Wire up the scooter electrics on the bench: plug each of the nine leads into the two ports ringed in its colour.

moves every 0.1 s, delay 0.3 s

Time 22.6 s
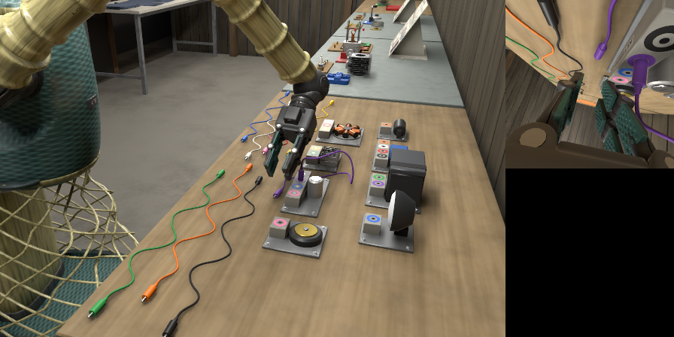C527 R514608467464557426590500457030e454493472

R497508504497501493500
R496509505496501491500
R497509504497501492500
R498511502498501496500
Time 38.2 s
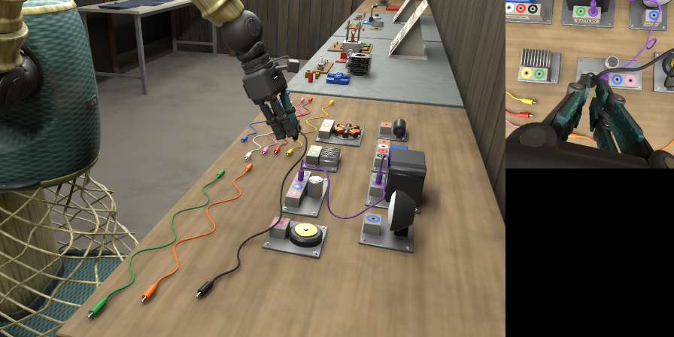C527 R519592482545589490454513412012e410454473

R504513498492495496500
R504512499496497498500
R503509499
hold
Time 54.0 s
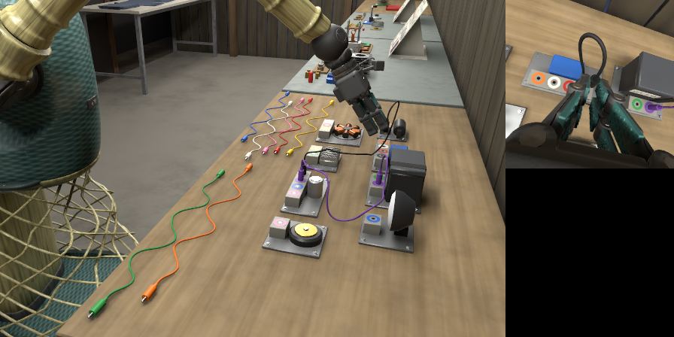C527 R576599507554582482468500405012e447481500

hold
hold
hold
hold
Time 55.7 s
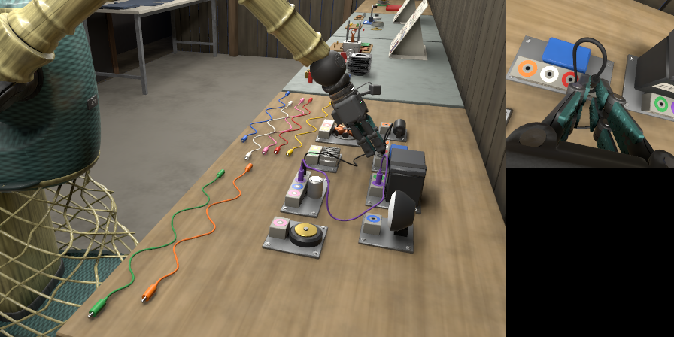C527 R576613508555582482468500405012e453489506

R500512499
R500514500
R500512500
R499512501
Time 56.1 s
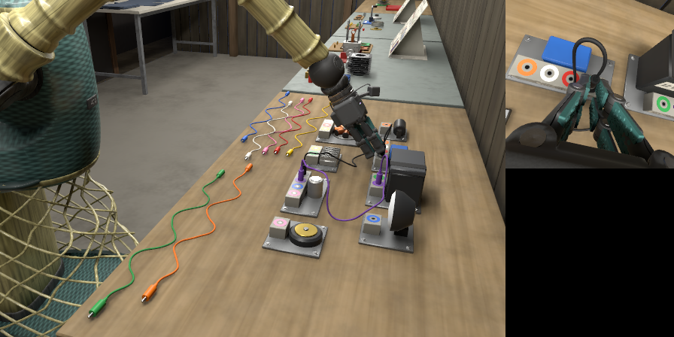C527 R576614508555581481468500405012e453490508

hold
R500507500
R500502500
R500499500
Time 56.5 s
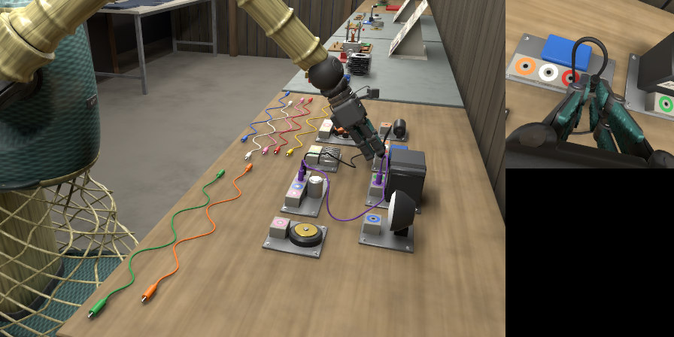C527 R576615508556580481468500405012e453490511

R500497500
hold
hold
R500499500
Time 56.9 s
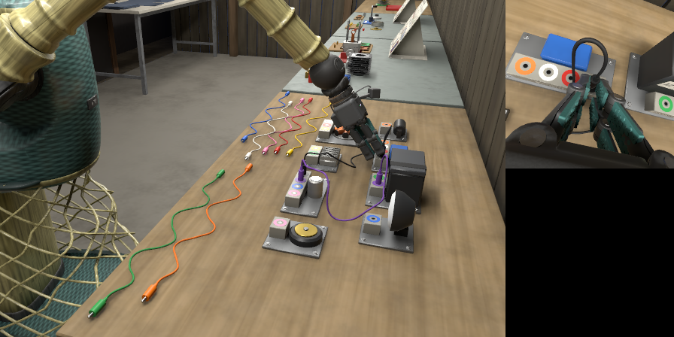C527 R576615508554582481468500405012e453490508

hold
hold
hold
R500499500500500500510
R500499500500500500509
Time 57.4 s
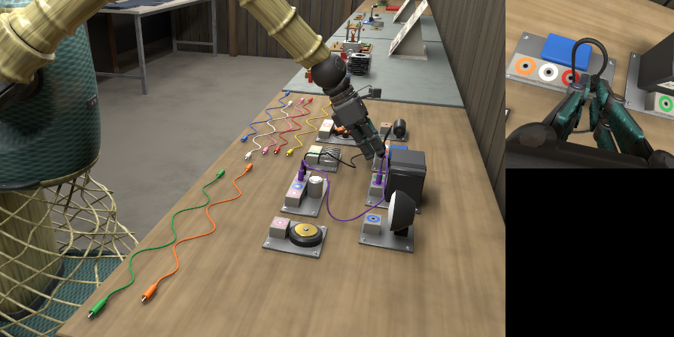C527 R576615508554582482468500405012e453490506

R499500500
hold
R499499501
R496489501
R492477503499500500509
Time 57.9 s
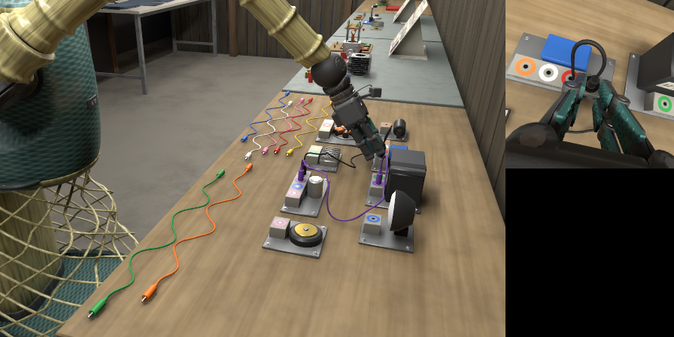C527 R576614508554582482468500405021e453490506

R488463505498496504500
R485454507495492510500
R484453505492488517500
R483458507490483523500e498499452
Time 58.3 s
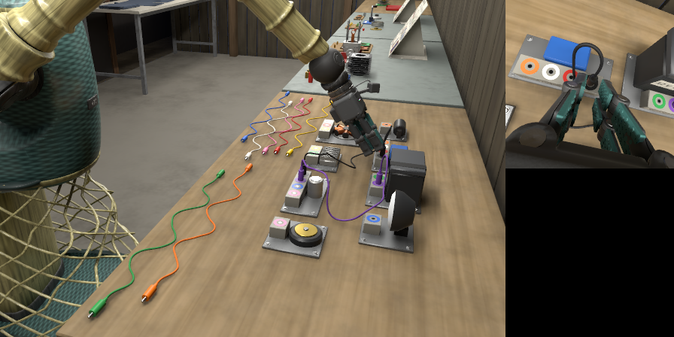C527 R574610508554582481468499405024e450486506

R481464508489480527500
R477471507489480528500
R474480509488481527500
R471489510488481527500
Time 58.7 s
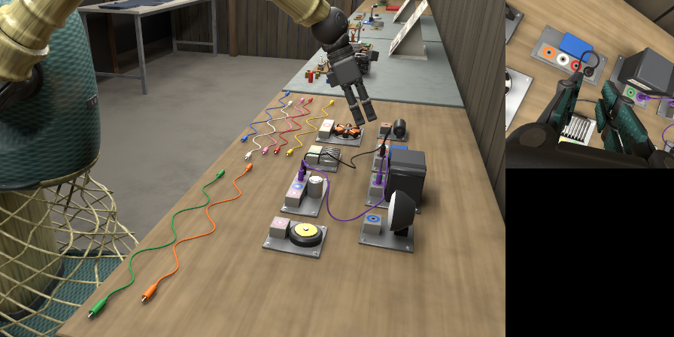C527 R567590512538590480487483402030e446480489

R471498509488480527500
R471505508488480527500
R470512509488481527500e515518519
R471517509487481527500e516520521
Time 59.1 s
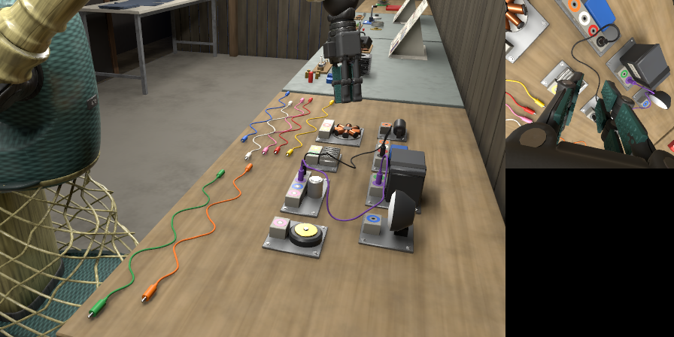C527 R554581515504595468530468410030e449484489

R473522509488481527500e516522525
R472526509488480527500e515523527
R473530509488481526500e514525526
R474532508489483524500
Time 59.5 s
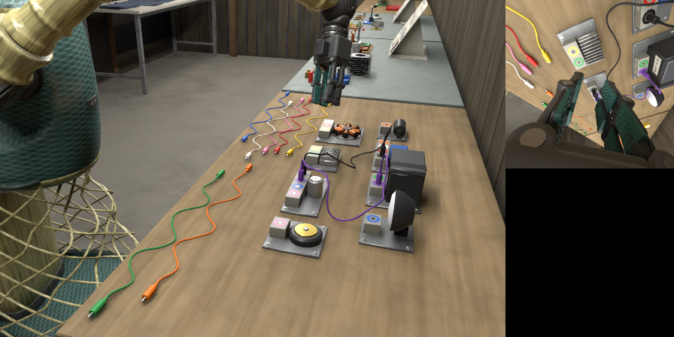C527 R543585518483586452562471427030e454489495

R476532507491486520500
R479529506493489515500
R485521504496493509500
R491513502
